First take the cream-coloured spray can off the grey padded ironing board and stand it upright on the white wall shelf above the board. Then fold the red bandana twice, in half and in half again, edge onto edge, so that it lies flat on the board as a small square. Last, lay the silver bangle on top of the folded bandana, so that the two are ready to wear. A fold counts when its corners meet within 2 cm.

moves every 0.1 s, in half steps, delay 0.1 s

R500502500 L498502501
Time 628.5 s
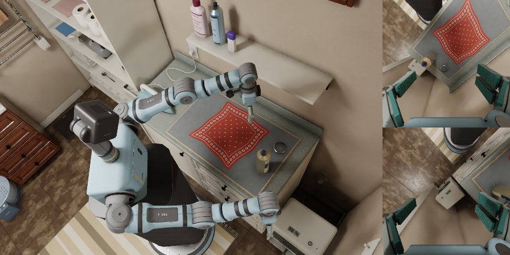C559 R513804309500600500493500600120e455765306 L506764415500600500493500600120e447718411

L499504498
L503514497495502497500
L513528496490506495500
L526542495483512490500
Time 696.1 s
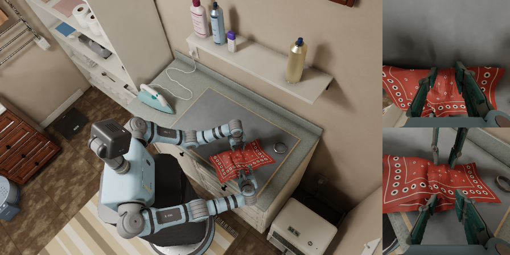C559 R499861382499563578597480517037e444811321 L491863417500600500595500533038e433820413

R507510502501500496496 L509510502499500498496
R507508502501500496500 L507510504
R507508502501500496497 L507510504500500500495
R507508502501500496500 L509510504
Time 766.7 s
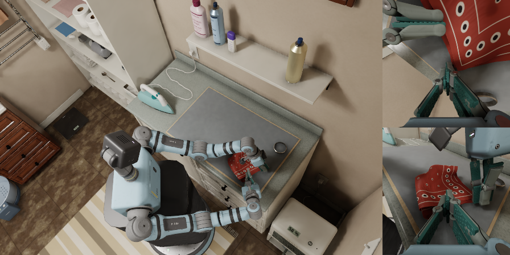C559 R502860376496544590599488510000e444835314 L522860383535592482490523597000e444824397

R500506500 L501512502
L498508501
hold
hold
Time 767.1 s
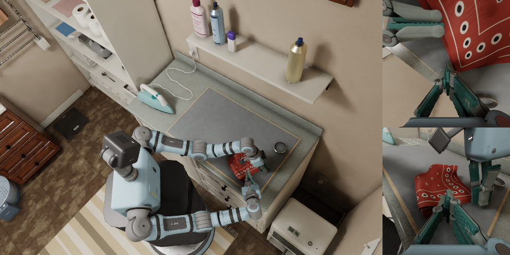C559 R501861376496544590599487510000e445835314 L522862383535592482490523597000e444824398

L503508503
L506508505
L510508505
L512508505
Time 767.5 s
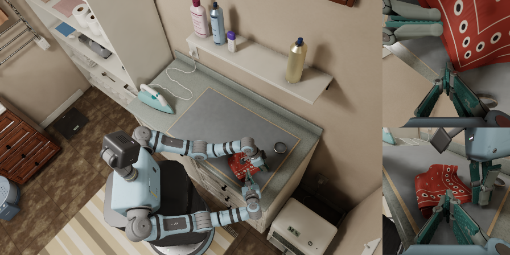C559 R501861376496544590599487510000e444835314 L523862384535592482490523597000e444824398

L512508505
L512508505
L510508505
L507508504
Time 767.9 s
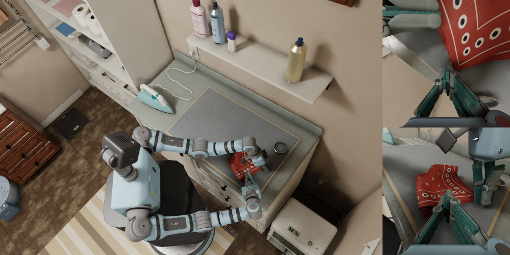C559 R501861376496544590599487510000e444835314 L524862384535592482490523597000e446821399

hold
hold
L507508502
L509508504
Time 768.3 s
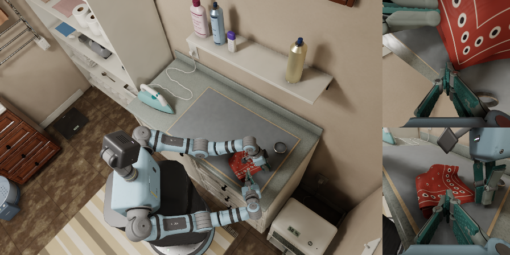C559 R501861376496544590599487510000e444835314 L525862384535592482490523597000e446820399

L509504502
L504502501
R502502499 L502498499
R502496499 L501492498
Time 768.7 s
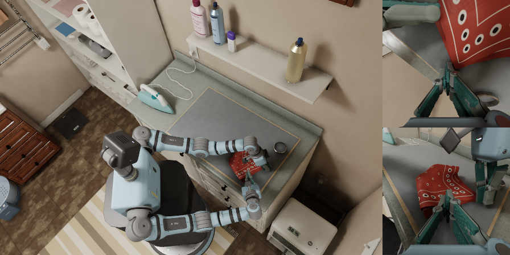C559 R501861376496544590599488510000e444835314 L526862385535592482490523597000e447818399

R501492498 L503486497
R500488494 L507482496501500498500
R500488487 L513478496502500491500
R500490479 L520478498504500484500
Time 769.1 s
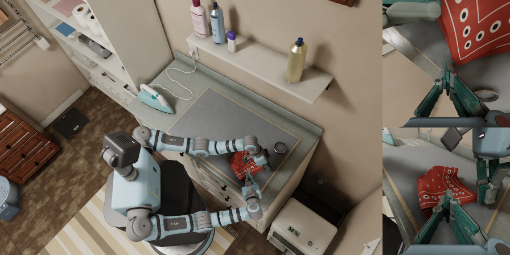C559 R502859375496544590599488510000e444835314 L527858384536592483490522597000e447817399

R502492472 L521482500505500480500
R502492470 L517490501505500480500
R500496479 L511494503502500485500
L504500501
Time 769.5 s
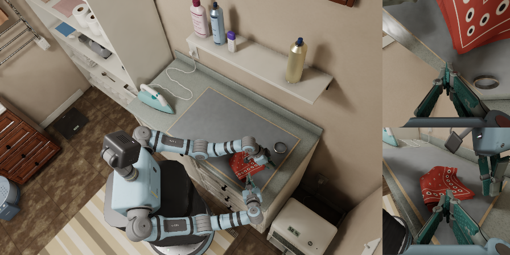C559 R502856369496544590599488510000e444836311 L531854384547587485493521598000e446821397

hold
hold
L514490511505500494518
L526480524509502489540
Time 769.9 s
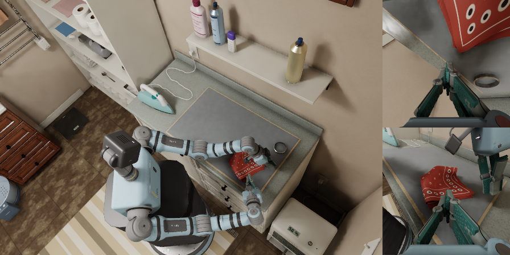C559 R502856369496544590599488510000e444836310 L531854384549586485493521598000e445822397

L536482544516506485540
L538494560520508482540
L539500570521508479540
L540500574522508477540
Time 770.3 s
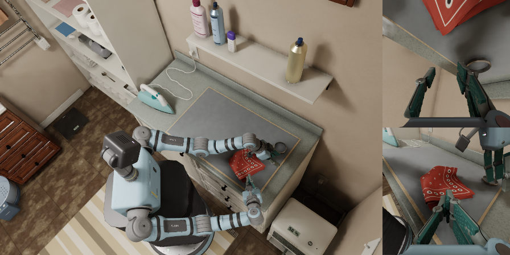C559 R502856369496544590599488510000e444836310 L538851394557581492499510599058e446819400

L538500574522508477525
L537500570522508477500
L531500562521506479500
L523500552518504482500
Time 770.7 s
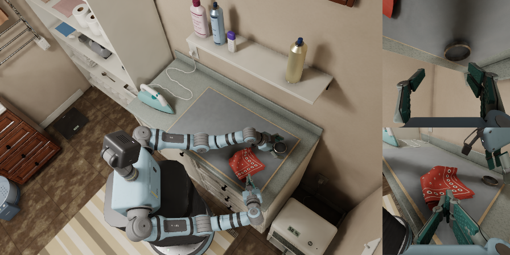C559 R502856369496544590599488510000e444836310 L546851408569573500506495600092e447819406

L513500530
L506502513
hold
hold
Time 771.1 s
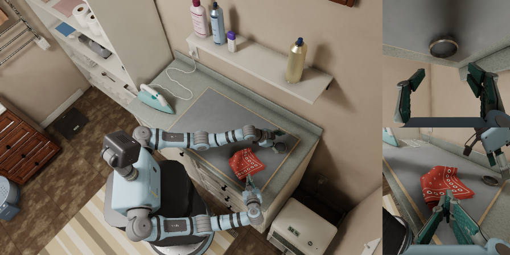C559 R502856369496544590599488510000e444836310 L548851413573568503507488599092e446820409

L497514503501500502500
L494528508501498504495
L493540510499496504500
L492542509499496504492
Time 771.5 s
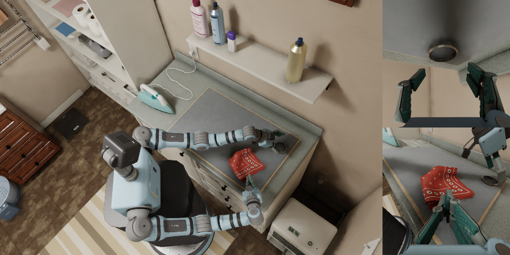C559 R502856369496544590599488510000e444836310 L548853414572569504506488599090e446820409

L495540506
L499532502500500500493
L500520500
L500510500
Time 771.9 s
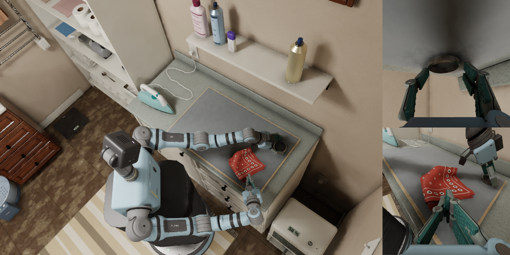C559 R502856369496544590599488510000e444836310 L547861415571570504505489599075e446821410

L500504500
L500502500500500500493
hold
L500504500
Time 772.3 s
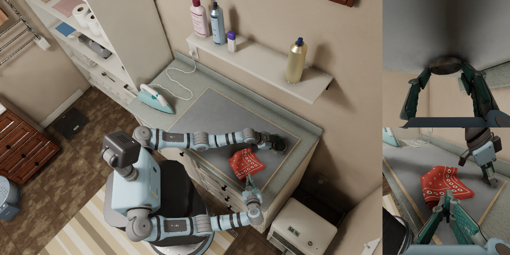C559 R502856369496544590599488510000e444836310 L546862415571570504505489599068e446822410

hold
L502502499500500500494
L502502499
hold
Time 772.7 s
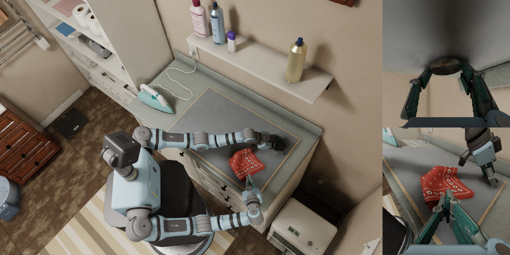C559 R502856369496544590599488510000e444836310 L547862415571570504505489599065e446822410

hold
L500502500500500500497
hold
L500500500
L502482499
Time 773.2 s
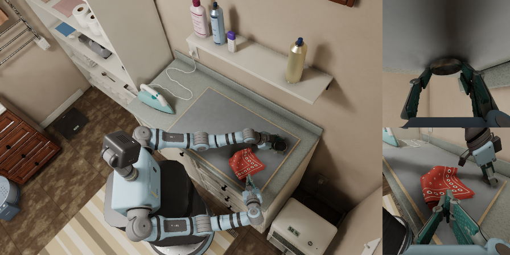C559 R502856369496544590599488510000e444836310 L546862415571570505505489599064e446822410

L502460499
L500446500
L500450500
L500466500
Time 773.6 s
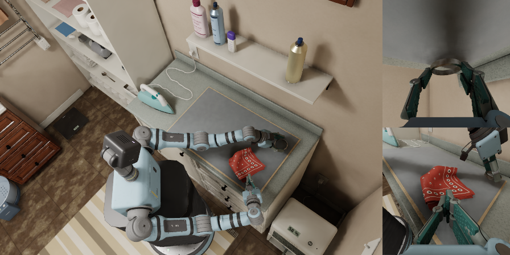C559 R502856369496544590599488510000e444836310 L546855415571570504505489599064e446821410

hold
hold
hold
L480498495500506500500
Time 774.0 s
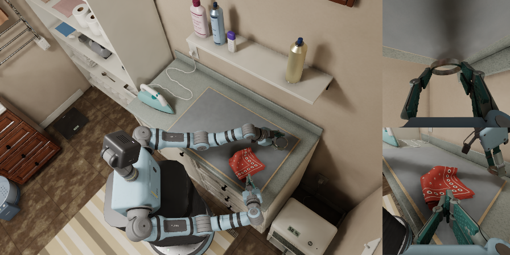C559 R502856369496544590599488510000e444836310 L546851415571570504505489599064e446820410

L455492488500512500500
L428486481500520500500
L412484476500526500500
L400488471501534502500
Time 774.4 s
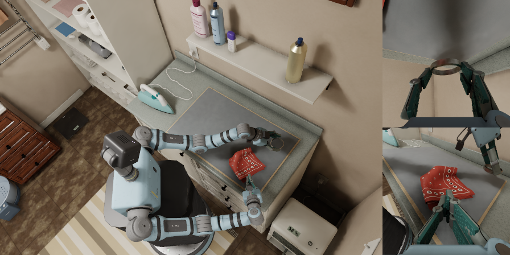C559 R502856369496544590599488510000e444836310 L541849414571570501510489599064e441831410

L401496468501538502500
L403502466499540502500
L409506468499536502500
L419512472499532504500
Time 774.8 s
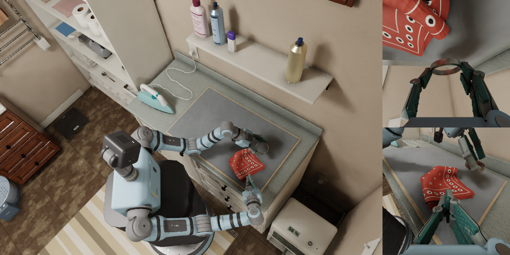C559 R502856369496544590599488511000e444836310 L518846407570570483535488593064e431844413

L429516477499526504500
L438516481499522502500
L450514485499518502500
L470510490
